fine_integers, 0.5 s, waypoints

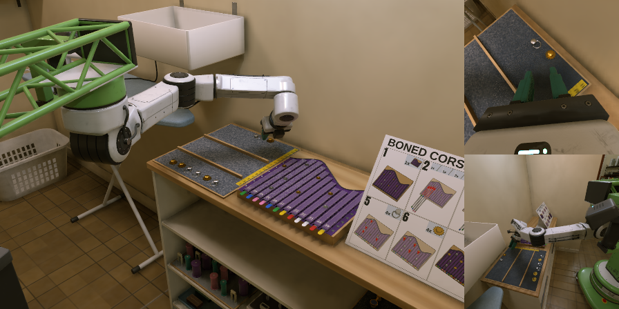R 956 -206 75, 55 40 -73, 59 -81 0, 34. Base. Camera -361 -617 752, 81 34 -48, 38 -93 -3
95588,-20565,7470,-25967,-8385,-10200,3376,0,0,0

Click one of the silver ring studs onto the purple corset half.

103149,-14061,5706,-25968,-8384,-10196,3376,15,-20,0
